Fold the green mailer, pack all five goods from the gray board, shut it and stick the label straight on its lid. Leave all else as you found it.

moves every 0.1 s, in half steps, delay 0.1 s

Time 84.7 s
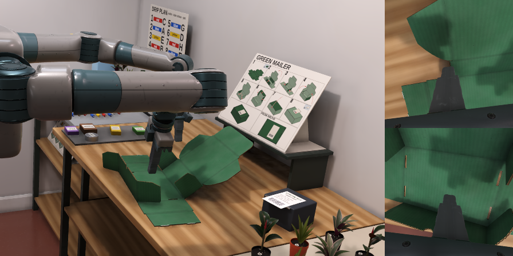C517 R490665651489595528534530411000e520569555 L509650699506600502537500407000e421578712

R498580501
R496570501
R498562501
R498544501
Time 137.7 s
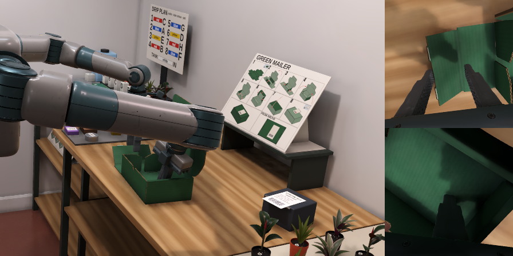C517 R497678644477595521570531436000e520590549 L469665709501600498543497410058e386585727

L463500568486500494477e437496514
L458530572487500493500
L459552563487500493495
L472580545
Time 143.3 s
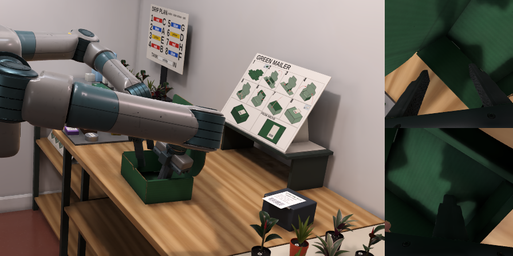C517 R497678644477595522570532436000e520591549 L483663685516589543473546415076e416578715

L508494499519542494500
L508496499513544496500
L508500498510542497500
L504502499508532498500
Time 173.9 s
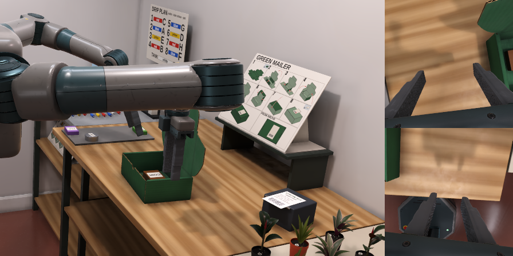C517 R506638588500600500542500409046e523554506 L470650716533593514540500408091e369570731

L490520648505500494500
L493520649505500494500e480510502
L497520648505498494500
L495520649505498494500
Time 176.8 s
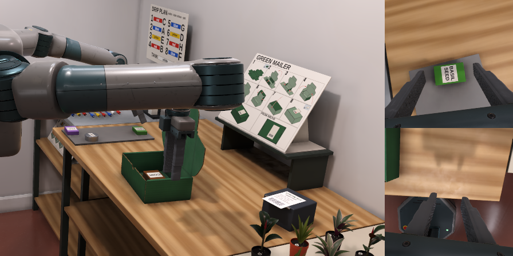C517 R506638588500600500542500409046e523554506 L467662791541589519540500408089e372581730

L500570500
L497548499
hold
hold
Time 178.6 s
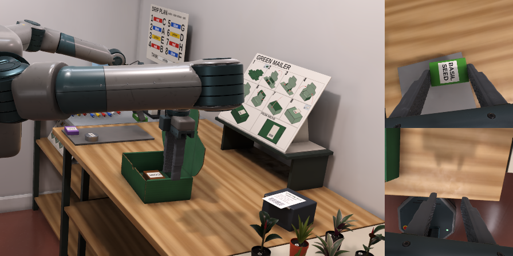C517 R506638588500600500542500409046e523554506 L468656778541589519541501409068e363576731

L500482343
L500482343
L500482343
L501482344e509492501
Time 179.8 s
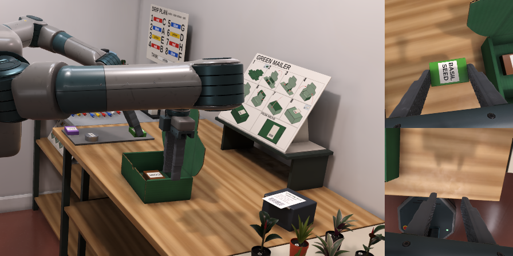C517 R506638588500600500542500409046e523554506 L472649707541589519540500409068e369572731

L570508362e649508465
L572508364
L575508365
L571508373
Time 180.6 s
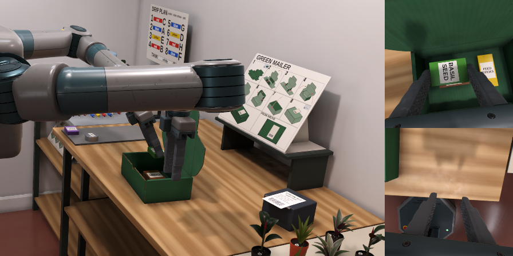C517 R507638587500600500542500409046e523554506 L493652669541589519540501409068e409576719

hold
hold
hold
hold
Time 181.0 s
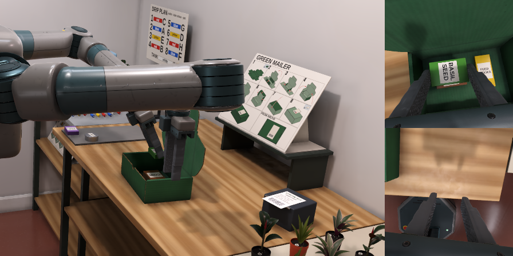C517 R506638588500600500542500409046e523554506 L493652668541589518540500408068e410576719

hold
R497498499 L496498501
hold
hold
hold
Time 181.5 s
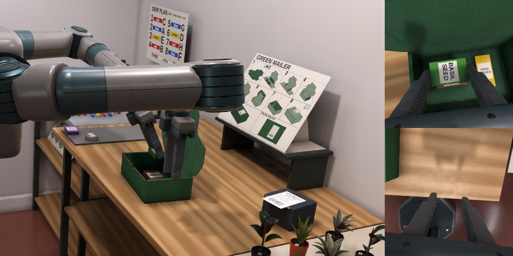C517 R506638587500600500542500409046e523554506 L493652669541589518540500408068e409576719

hold
L497530499e505516496
L497562499500498500500e508536493
L497588497e510554491
L499590496e513554488
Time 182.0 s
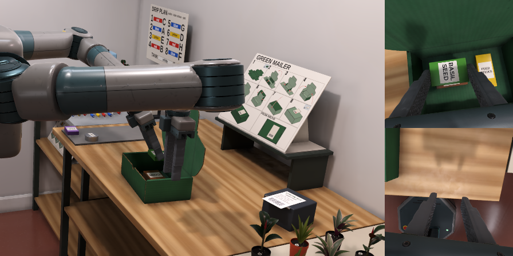C517 R506638587500600500542500409046e523554506 L493656669541589518540500409068e410578718

L499574496e506548492
L499552498501498497510e506538492
L497530499500498500509e503526495
Le503512497
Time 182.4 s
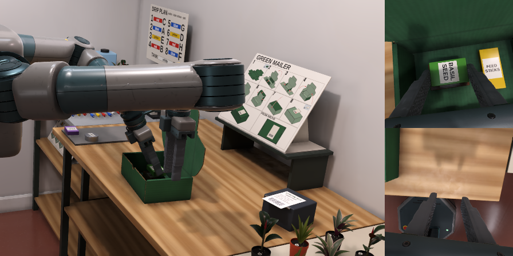C517 R506638587500600500542500409046e523554506 L493668668541589519541500409068e411585717

L497504499500500500500
hold
hold
hold
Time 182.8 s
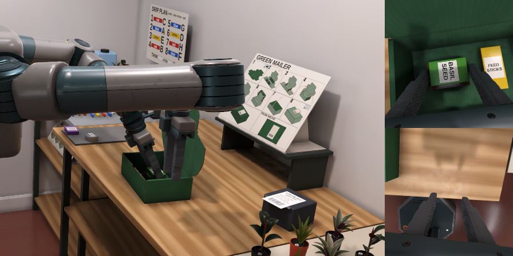C517 R506638587500600500542500409046e523554506 L493670668541589519542500409077e411587717

hold
hold
R496498501
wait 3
R497498499
hold
hold
L499460498
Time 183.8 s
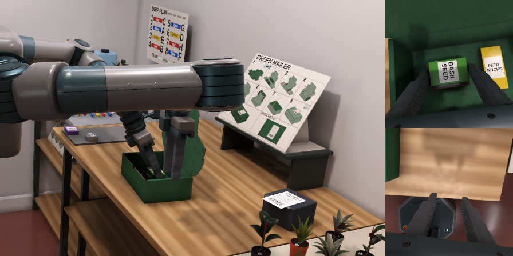C517 R506638588500600500542500409046e523554506 L493670668541589519542500409077e411587717

L499420496
L501380496e502424506
L496370499
L479392528
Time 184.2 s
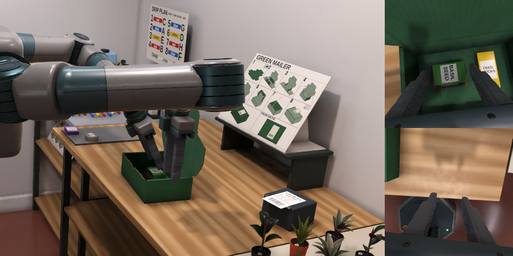C517 R506638588500600500542500409046e523554506 L493659668541589519542500409077e411582718

L459426561499500503500
L440464595497500505500
L431486614497500505500e379484549
L425500622497500505500e372488545
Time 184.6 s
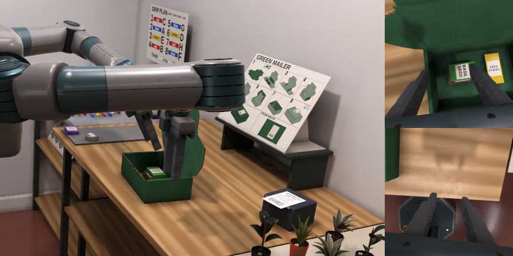C517 R506638587500600500542500409046e523554506 L487647677540590518542500409077e402572722

L424504623497500505500
L423506621498500507500
L420508618498500507500
L417512616496500508500
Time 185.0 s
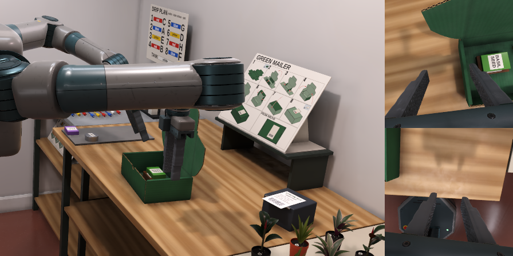C517 R506638588500600500542500409046e523553506 L476648697537591517541500409077e382571729

L412516612497498509500
L407520609497498509500
Re499502504 L404522606495498512500e400502502
L400526601495500512500e403500497
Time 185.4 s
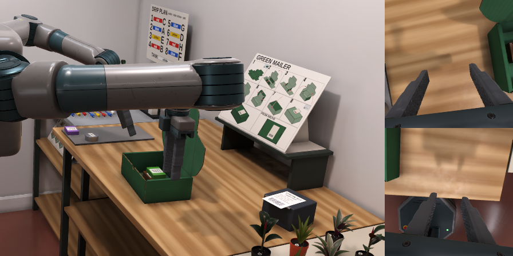C517 R506638588500600500542500409046e523553506 L462651714533593515542500409077e363572731

L399526599494500514500
L399528597494500514500
L399528597494500514500
L397528598494500514500
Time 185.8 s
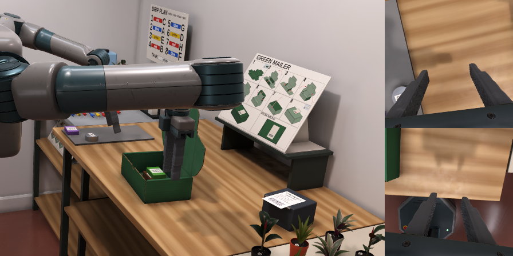C517 R506638588500600500542500409046e523553506 L446655730526596512541500409077e347572730

L397528598494500514500
L396528596494498514500
L403526590496498514500
L426518565
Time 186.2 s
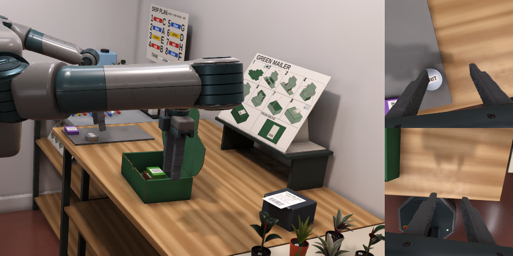C517 R506638588500600500542500409046e523553506 L430660746519598508542499409077e336574729

hold
L483502514501500502500
hold
hold
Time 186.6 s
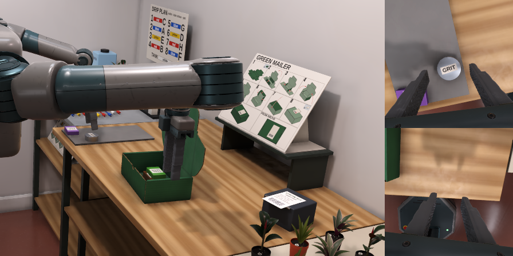C517 R506638588500600500542500409046e523553506 L423662753516598507542500409077e332575728

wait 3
L499496496
R501498496
hold
hold
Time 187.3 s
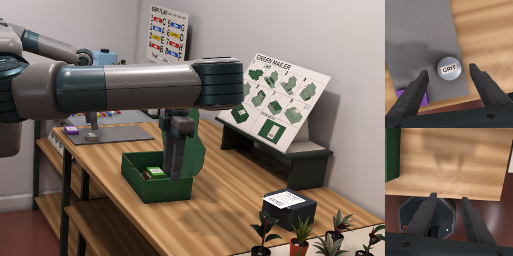C517 R506638588500600500542500409046e523553506 L423662753516598508542500409077e332575728

hold
hold
L501528497500500500494e516500505
L501556497
L501574497
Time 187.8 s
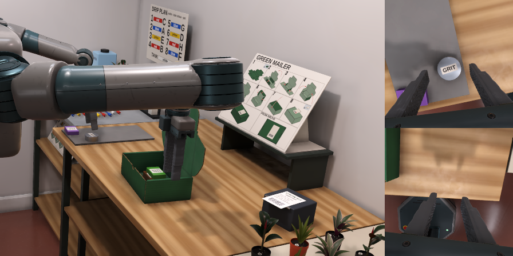C517 R506638588500600500542500409046e523553506 L423663753516598508542500409076e332575728

L500570500
L499548498
L499524498
hold
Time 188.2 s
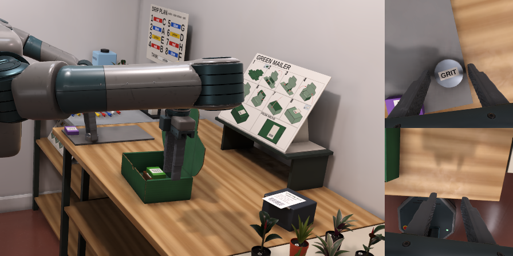C517 R506638588500600500542500409046e523553506 L424674753515599507542500409071e336577728

L499500496500500500475
hold
hold
hold
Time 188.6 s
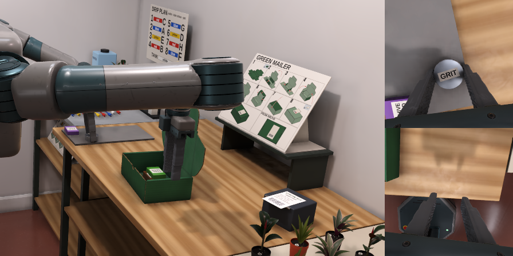C517 R506638588500600500542500409046e523553506 L424675753516599507542500409052e336577728

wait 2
L501454496
L506412492
L526384475
L546390452
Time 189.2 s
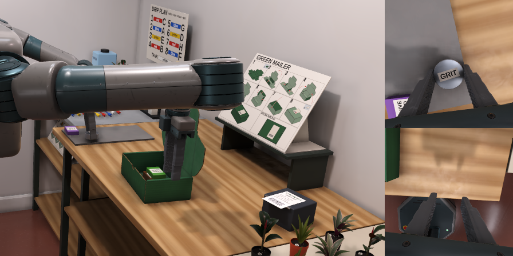C517 R506638588500600500542500409046e523553506 L424671753516598507542500409052e335576728

L569418428e550478511
Re501500502 L587444411e576478514
R499500498 L597464402
L600474399
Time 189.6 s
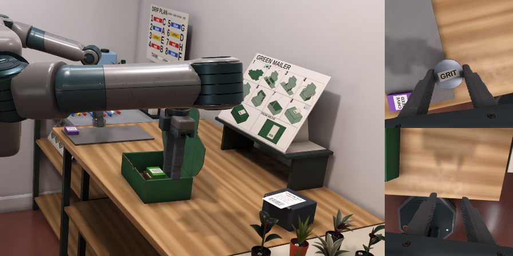C517 R506638588500600500542500409046e523553506 L433656744516598507542500409052e339573729

L601474396
L601476396
L601476395e616486501
L601478395e620482495
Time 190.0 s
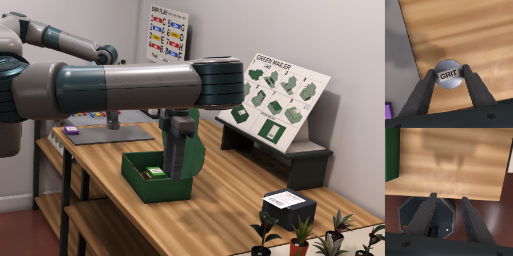C517 R506638588500600500542500409046e523553506 L449653729515599507542500409052e355571731

L598480391
L593486389
L587490384
L581494380
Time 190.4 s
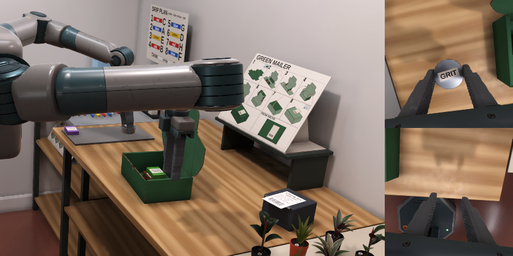C517 R506638588500600500542500409046e523554506 L464650712515599507542500409052e373568730

L576500375e623496470
Re503500501 L573502372
L570504371499502498500
L568508371e619508452
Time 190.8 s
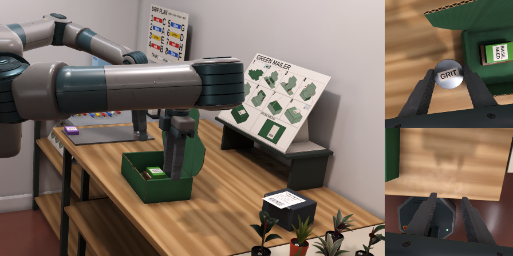C517 R506638588500600500542500409046e523553506 L477650694515599507542500409052e392567726

L568506371e622506442
L568506371e620502437
L568508371
L568506371
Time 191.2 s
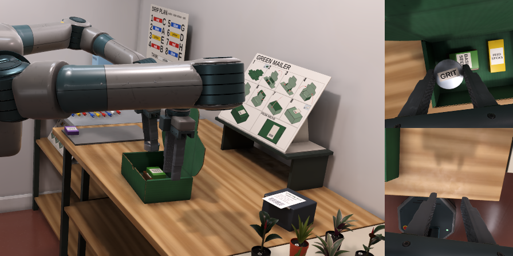C517 R506638587500600500542500409046e523553506 L488651674515599507541500409052e411568718

L568506371
L564506379
L545504410
L525500448
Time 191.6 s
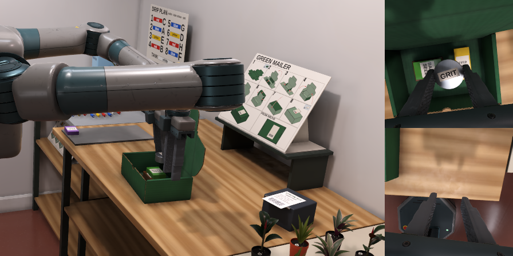C517 R506638587500600500542500409046e523554506 L499653654515599507541500409052e428570706

Le516498484
hold
hold
hold
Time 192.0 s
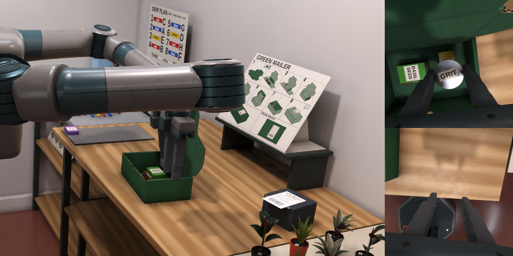C517 R506638587500600500542500409046e523554506 L503653647516599507541500409052e433570702

hold
hold
L496498501
hold
R497498503
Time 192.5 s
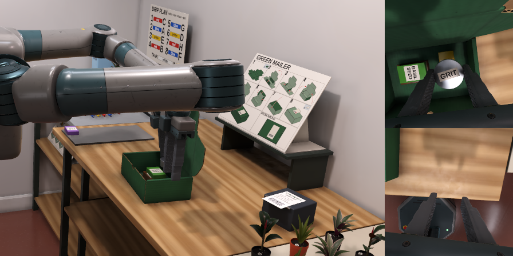C517 R506638587500600500542500409046e523554506 L503653647516599507541500409052e433570702

L496500501
hold
hold
R497498499
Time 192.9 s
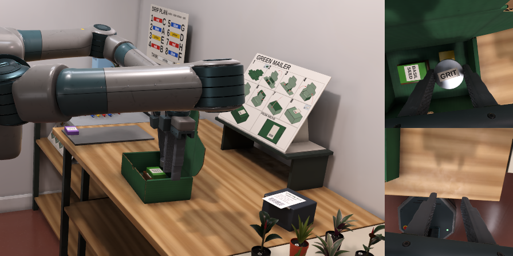C517 R506638588500600500542500409046e523554506 L503653648516599507541500409052e433570702

hold
L496514501
L494546502
L494576502
L494592502502502499500
